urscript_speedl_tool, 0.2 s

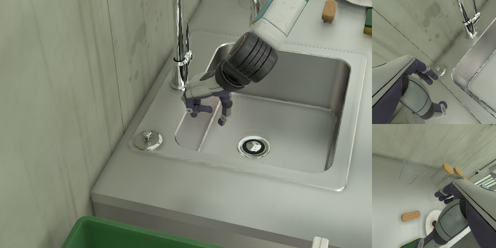R 427 708 1549, 0 100 0, -46 0 89, 93, tips 15 -10 122, 21 103 119, 4 105 123, -13 105 119, -28 101 98. L 24 840 1005, 0 100 0, 83 0 -55, 48, tips 15 -16 122, 24 -80 123, 6 -78 123, -9 -31 78, -18 -32 71. Camera 1900, -2 65 76, 100 3 0

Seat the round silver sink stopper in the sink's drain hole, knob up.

speedl(in_tool([0.000, 0.000, 0.000, 0.00, 0.00, 0.00]), a=5) # right
rq_move(0) # right
set_thumb([0.000, 0.000, 0.000]) # right
set_index([0.000, 0.000, 0.000]) # right
set_middle([0.000, 0.000, 0.000]) # right
set_ring([0.000, 0.000, 0.000]) # right
set_little([0.000, 0.000, 0.000]) # right
speedl(in_tool([-0.003, -0.203, 0.084, -0.02, 0.00, -0.62]), a=5) # left
rq_move(164) # left
set_thumb([0.003, -0.023, -0.005]) # left
set_index([-0.003, 0.024, 0.000]) # left
set_middle([0.000, 0.023, -0.005]) # left
set_ring([0.000, 0.002, -0.006]) # left
set_little([0.001, 0.000, -0.005]) # left
